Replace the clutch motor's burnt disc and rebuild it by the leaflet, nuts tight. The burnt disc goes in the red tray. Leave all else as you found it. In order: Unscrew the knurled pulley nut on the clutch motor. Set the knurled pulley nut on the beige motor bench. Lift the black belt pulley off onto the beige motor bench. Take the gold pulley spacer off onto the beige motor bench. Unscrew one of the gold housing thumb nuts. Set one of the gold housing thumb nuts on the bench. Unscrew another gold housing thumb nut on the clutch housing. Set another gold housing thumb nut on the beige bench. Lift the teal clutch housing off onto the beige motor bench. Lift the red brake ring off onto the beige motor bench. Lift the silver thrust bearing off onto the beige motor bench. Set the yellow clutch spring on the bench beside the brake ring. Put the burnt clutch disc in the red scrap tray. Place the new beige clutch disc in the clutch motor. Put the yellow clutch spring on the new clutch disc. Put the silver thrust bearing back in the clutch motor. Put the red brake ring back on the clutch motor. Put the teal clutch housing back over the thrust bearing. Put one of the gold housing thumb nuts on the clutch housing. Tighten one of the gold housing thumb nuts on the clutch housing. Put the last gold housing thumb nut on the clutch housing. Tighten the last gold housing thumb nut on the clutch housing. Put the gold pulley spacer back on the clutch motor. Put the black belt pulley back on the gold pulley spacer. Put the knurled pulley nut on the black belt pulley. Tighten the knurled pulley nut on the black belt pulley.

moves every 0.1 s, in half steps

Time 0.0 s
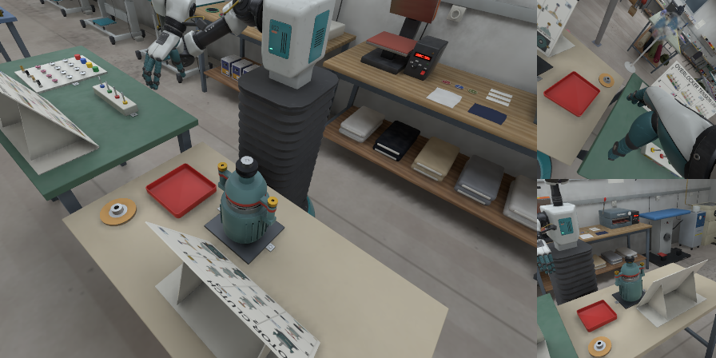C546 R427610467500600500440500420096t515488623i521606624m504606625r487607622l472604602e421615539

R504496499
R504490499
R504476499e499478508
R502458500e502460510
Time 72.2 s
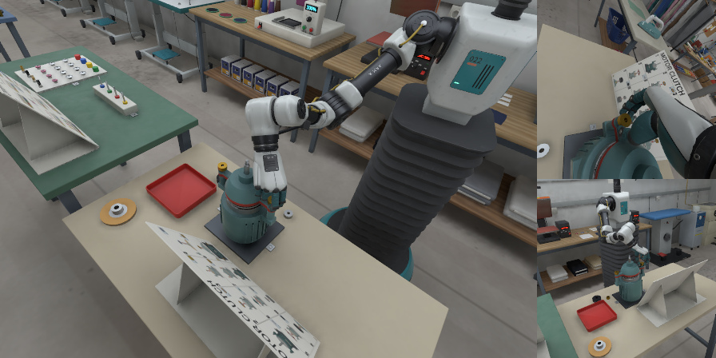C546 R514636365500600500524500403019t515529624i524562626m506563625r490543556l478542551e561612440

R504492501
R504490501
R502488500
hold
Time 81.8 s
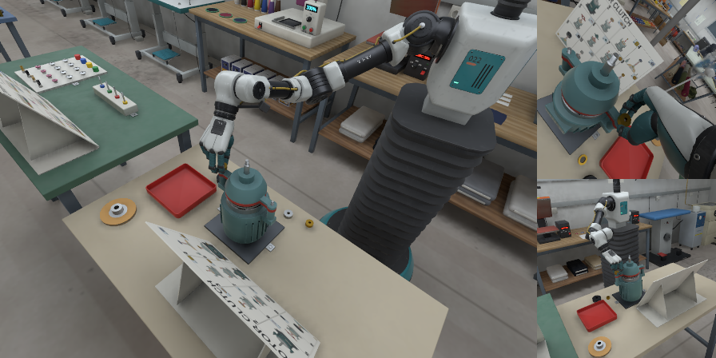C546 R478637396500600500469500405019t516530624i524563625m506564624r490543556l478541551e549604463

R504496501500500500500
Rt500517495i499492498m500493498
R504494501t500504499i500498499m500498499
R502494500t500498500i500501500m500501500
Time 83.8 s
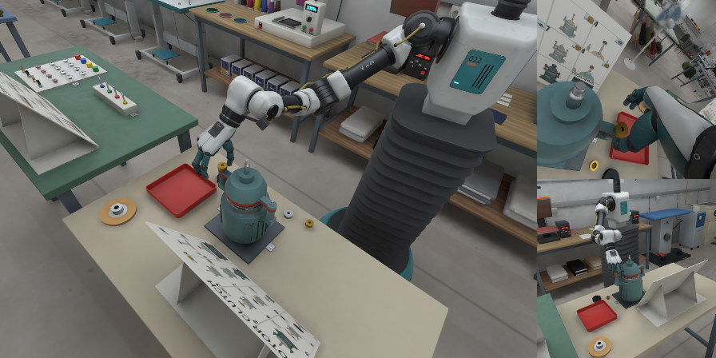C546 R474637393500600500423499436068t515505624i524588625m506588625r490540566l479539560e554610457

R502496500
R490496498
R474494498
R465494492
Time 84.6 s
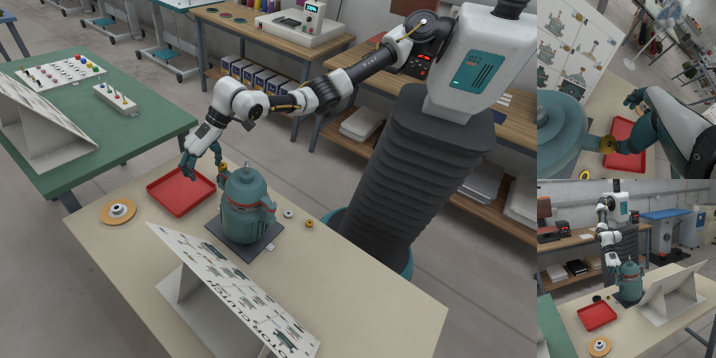C546 R466637389500600500423500436069t510504623i524588625m506588625r490540566l479539560e552603447

R515494466t506508501
R528496478t507505501
R536496491t508500500
R537498508t506496500
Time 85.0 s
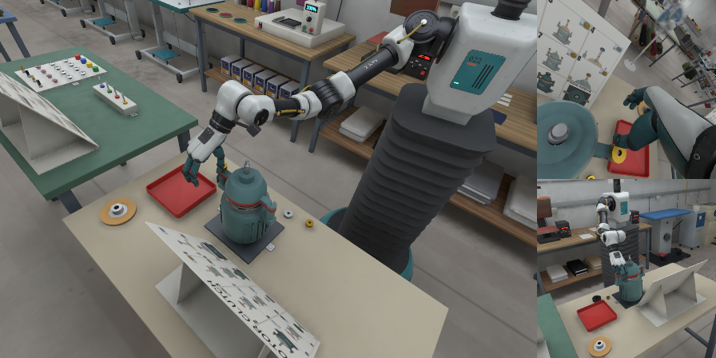C546 R470636385500600500423499436060t517514624i524588625m506588625r490540566l479539560e553605444

R531498521t503494500
R522498530t500492500
R509498534t497490500
R493498531t494490500
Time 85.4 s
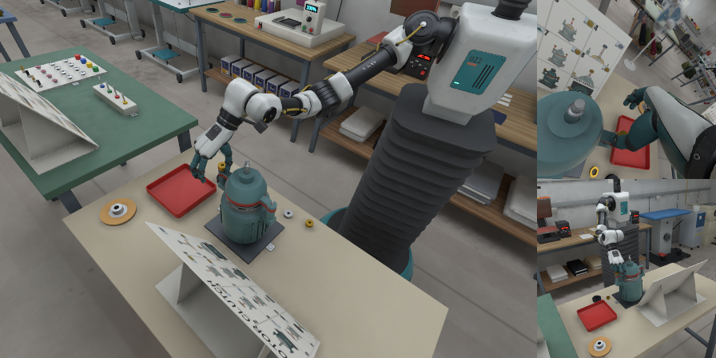C546 R473636389500600499423500436067t522507624i524588625m506588625r490540566l479539560e554609451

R480498525t492492500
R472496512t490497500
R468496499t490503500
R473494482t492507500
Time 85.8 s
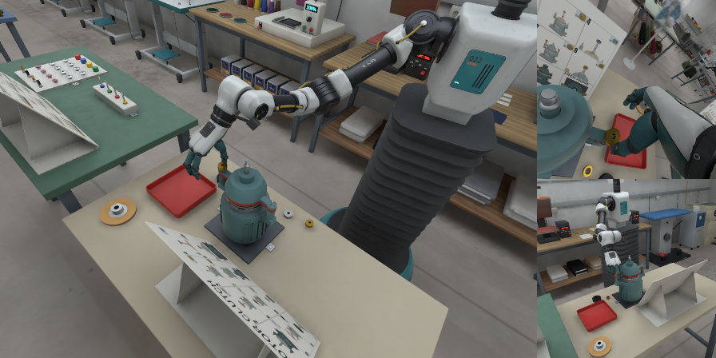C546 R469637392500600500423500436078t514496624i524588625m506588625r490540566l479539560e552606451

R482494471t497510500
R497494467t501510501
R513494468t504509501
R526494478t507506501
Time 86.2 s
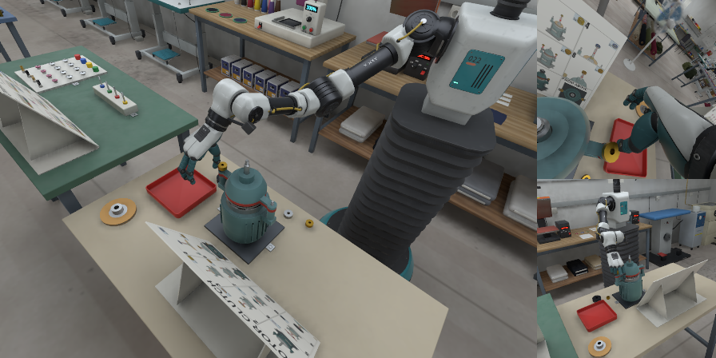C546 R467636387500600500423500436065t506509624i524588625m506589625r490540566l479539560e552603444

R536496489t509503501
R538498506t510498501
R536500518t510493501
R524500530t507487500
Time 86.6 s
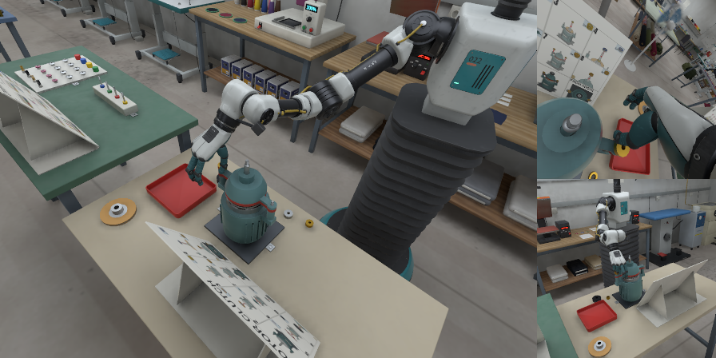C546 R472636386500600499423499436056t518518624i524588625m506589625r490540566l479539560e554607447

R511500536t502485500
R493498533t497486499
R480498525t494489499
R472498512t491494499
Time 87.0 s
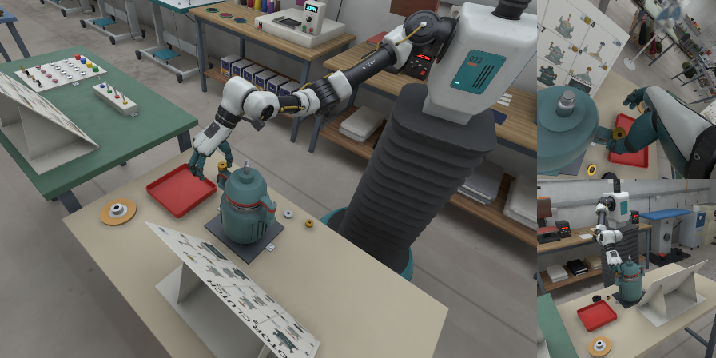C546 R471637392500600500423500436076t523497624i524588625m506588625r490540566l479539560e553608452

R470496497t490501500
R472496484t489505500
R480494471t493509501
R495494465t499510501
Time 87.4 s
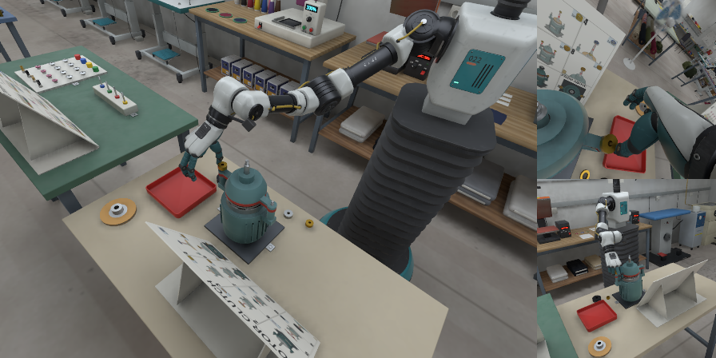C546 R466637390500600500423500436075t507498623i524588625m506589625r490540566l479539560e552604447

R513494466t503509501
R526494478t507509501
R536496489t511505501
R540498504t512499501
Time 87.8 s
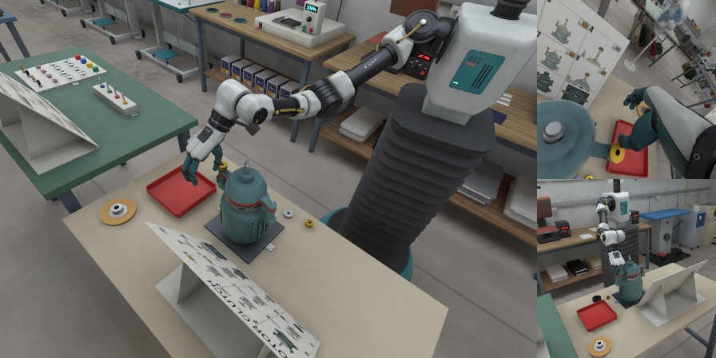C546 R469636386499600500424499436059t507515623i524588625m506589625r490540566l479539560e553604444

R536500518t512493501
R526502530t509487501
R511502536t503485500
R501500531t497486499
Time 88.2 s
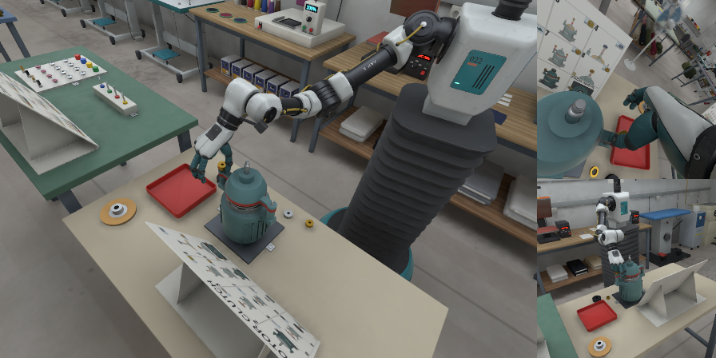C546 R473636389500600500423500436064t524510625i524588625m506588625r490540566l479539560e554609451

Rt494490499
Rt492494499
Rt493499500
Rt494501500
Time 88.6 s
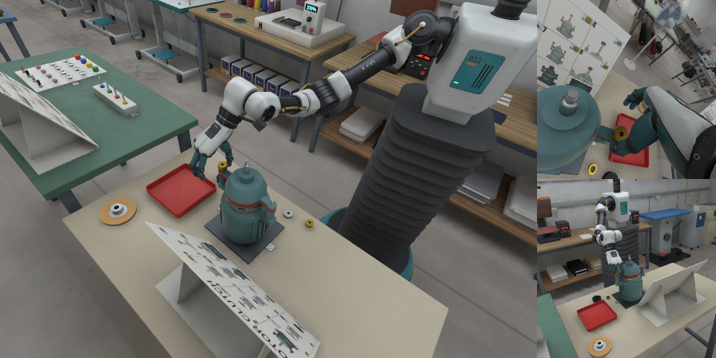C546 R473637391500600500423500436075t516499624i524588625m506589625r490540566l479539560e554609453

Rt495503500
Rt497504500
R509494509t497505500
R518494517t498503501i500497500m501498500
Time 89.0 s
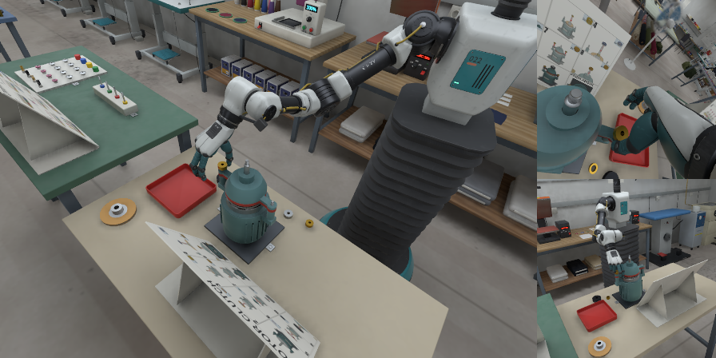C546 R474636392500600500423500436072t514502624i524588625m506588625r490540566l479539560e554609454

R527494524t500502500i500487500m501488500
R532496525t502500500
R525494520500524500500t502500500i500488500m500488500
R515496508500556498500t501506500i499500500m499500500
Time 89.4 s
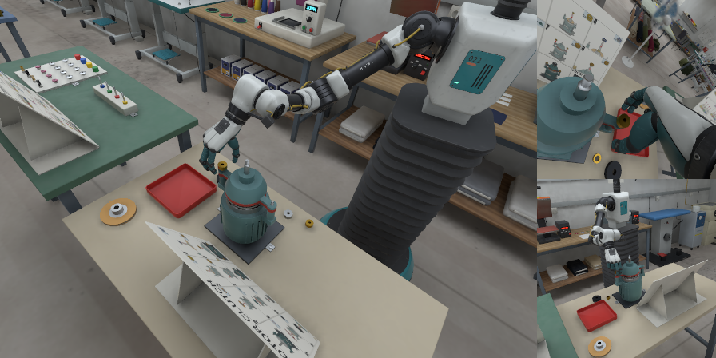C546 R478636396499600500421499439058t515503624i524575625m507577625r490540566l479539560e554612462

R506496501500582498500t500503500i500499500m500499500
R503496496500594500500t500514500i500497500m500496500
R502496498502596500500t500514500i500496500m500496500
R504496501502594500500t500513500m500496500
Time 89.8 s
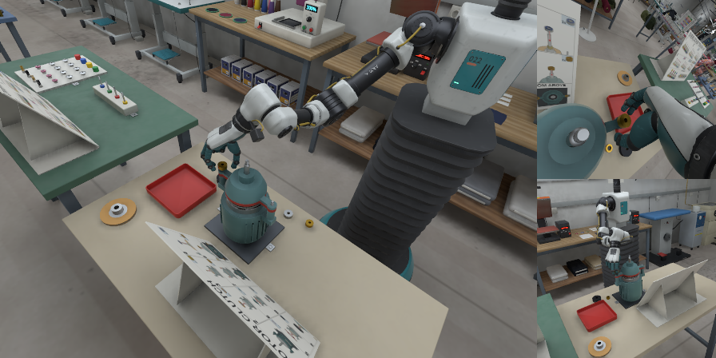C546 R478636396500600499401500490043t515515624i524572625m506573625r490540566l479539560e560615449

R504496501502570500500t501504500i500497500m500497500
R504496501502538500500i500499500m500499500
R504496501t500502500i500498500m500499500
Rt500511498i499496499m500496499r500500498l500501498
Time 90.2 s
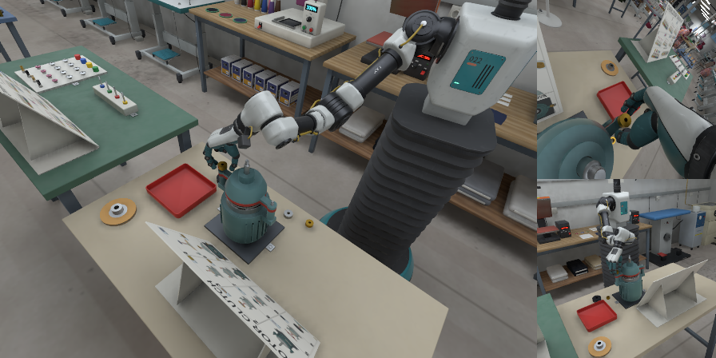C546 R478636396500600500402500521035t515520624i524570625m506571625r490540566l479539560e562613440

Rt500501500i500501500m500500501r500500501l501500500
Rt500505499i500497499m500497499r500500499l500500499
Rt500503501i500497501m500496501r500500501l500500501
Rt500509500
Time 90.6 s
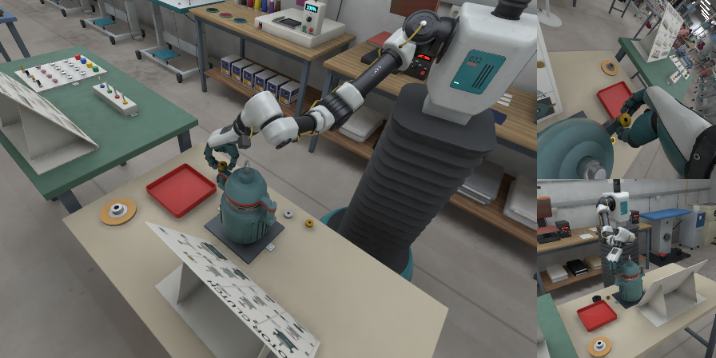C546 R478636395500600501402500521025t515527624i523566625m506567625r490540565l478539559e562613439

Rt500507501i500497501m500496501
Rt500499501i500497500m500499500
Rt500506498i500495498m500495498r500500499l501500499
Rt501514495i499492497m500492496r500500497l501500497
Rt502519493i499491497m499490496
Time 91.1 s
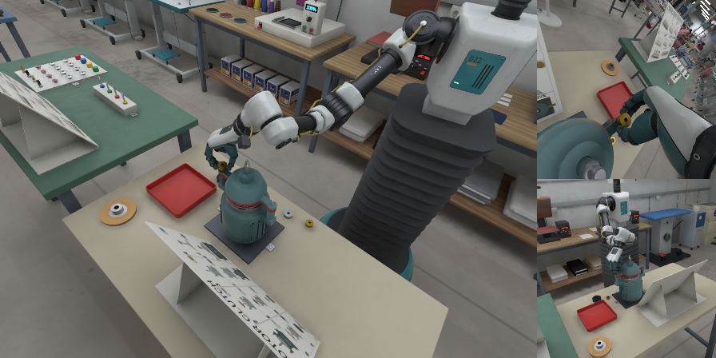C546 R478636395501600501402500521020t515529624i524563625m507565625r490540565l479539558e562613439

Rr500500497l501500497
Rt501519494i499491498m499490497r500500497l501500498
Rl500500498
Rm500490496r500500497l500500498
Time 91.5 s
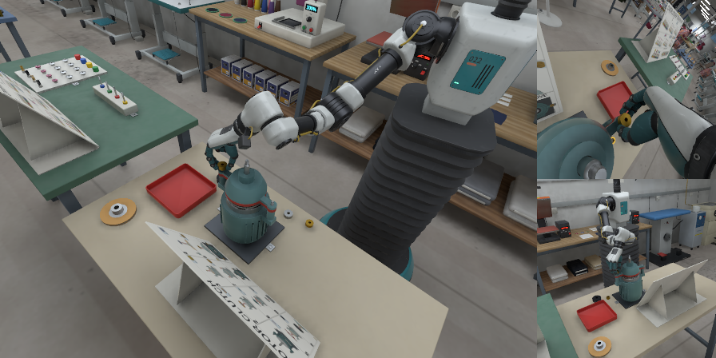C546 R478636395500600501402500521019t515530624i524563625m506564625r490540561l479539555e562613439

hold
Rr500501497l500501498
R504496501500472500500
R504496501500432500500
R504496503498398500500r499501498l500501498
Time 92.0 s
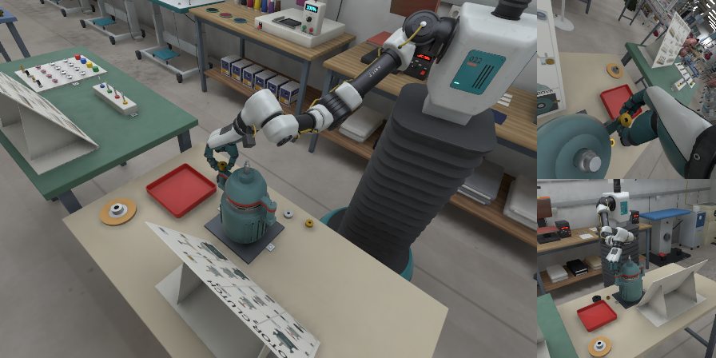C546 R478636395500600501400500504019t516530624i524563625m506564625r490541558l479540553e561614444

R504496503498388500500
R502496502498386500500
R502496500500384500500r500502499
R502496500500388500500
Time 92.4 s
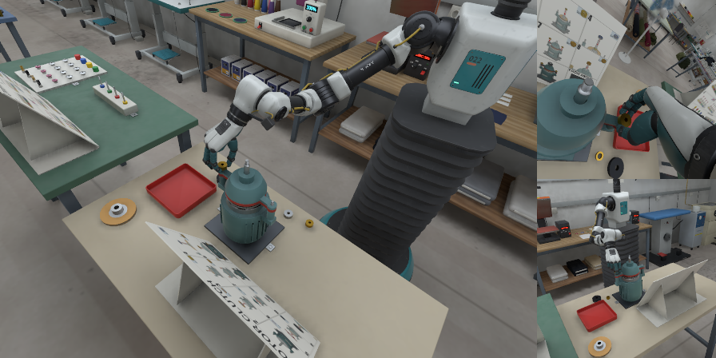C546 R478636396500600501423501436019t516530624i524563625m506564625r490542556l478541551e554612462

R502496500498396500500
R504494501498416500500
R504494499496448499500
hold
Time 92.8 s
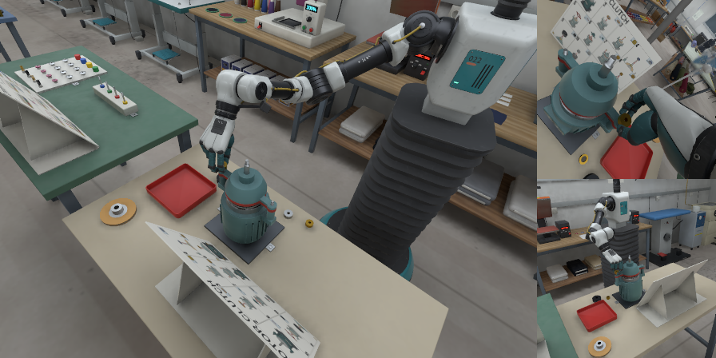C546 R478636396500600501465501406019t516530624i524563625m506564625r490543556l478541551e549604463

hold
hold
R502492500
R502488500
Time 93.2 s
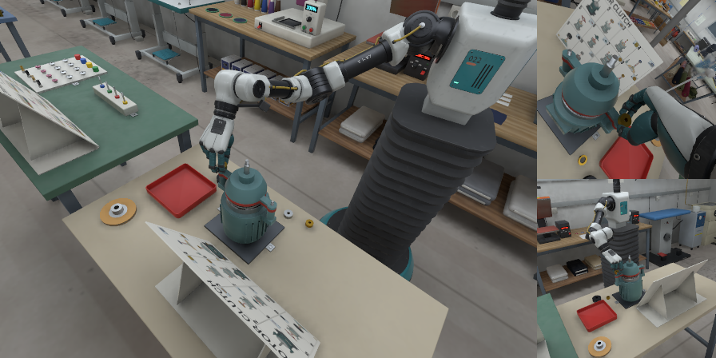C546 R478636396500600500469500405019t516530624i524562625m506564625r490543556l478541551e549604463

hold
hold
hold
R504472503
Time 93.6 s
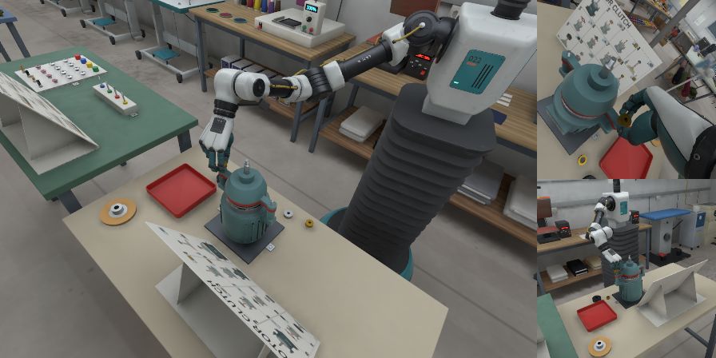C546 R478635396500600500469500405019t516530624i524562625m506564625r490543556l478541551e548603463

R505452505
R508446515
R515466531
R523504550502496500500
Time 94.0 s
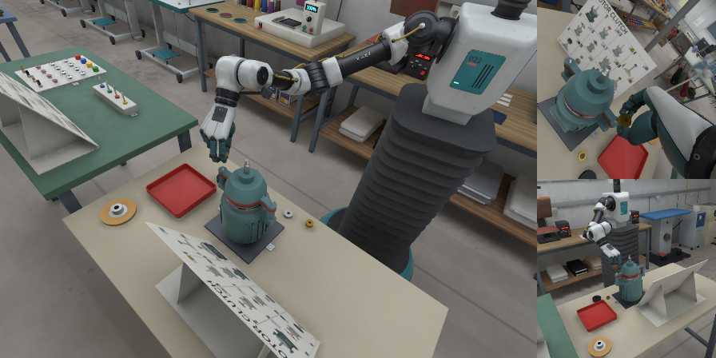C546 R479628398500600500469500405019t516530624i524562625m506564625r490543556l478541551e547601467

R529540563502490500500
R534578570500484500500
R535598572500480500500
R538610571500476500500
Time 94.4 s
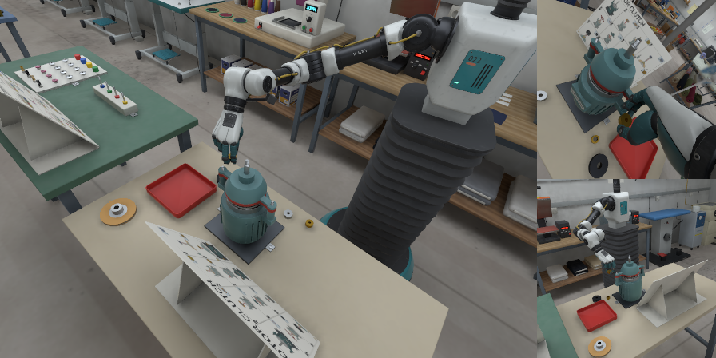C546 R484640410500600500477500403018t516530624i524562625m506564625r490543556l478541551e548599487

R536614566500476500500
R533618560500476500500
R532620554500478500500
R529622547500478500500
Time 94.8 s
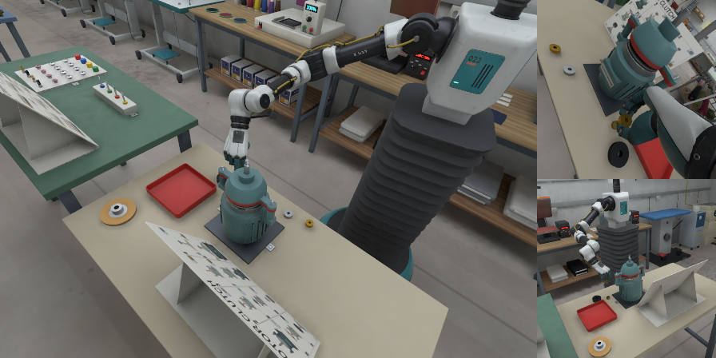C546 R491666423499600500494500400018t516530624i524562625m506564625r490543556l478541551e551600495

R526620539500480500500
R518604525500484500500
R512584514
R505556505
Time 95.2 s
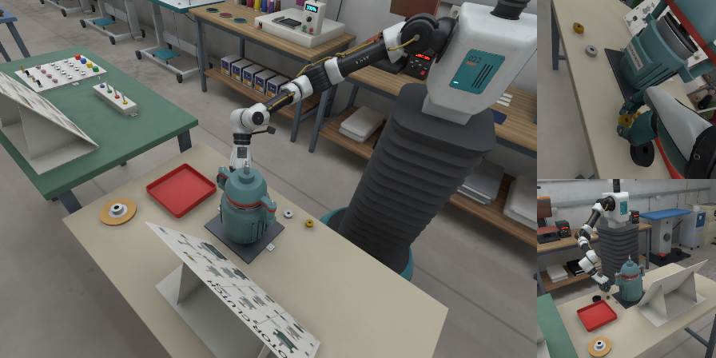C546 R494683427500600500503500400018t516530624i524562625m506564625r490543556l478541551e556610490

R504536503
R502514500
R504502501500500500500
hold
